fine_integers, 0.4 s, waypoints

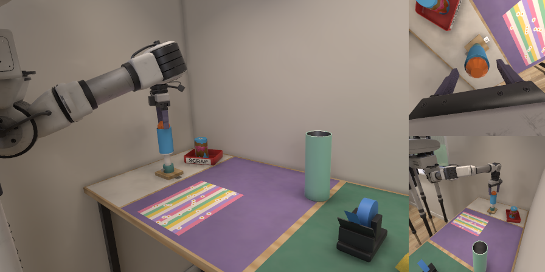R 799 78 1016, 0 0 -100, -62 -79 0, 87. Base. Camera -19 -624 1232, 82 52 -25, 52 -85 -7
79930,7780,101550,29681,-10223,27,8672,0,0,0

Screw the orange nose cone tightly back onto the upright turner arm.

79930,7780,103150,29706,-10148,29,9022,-8,-32,-3
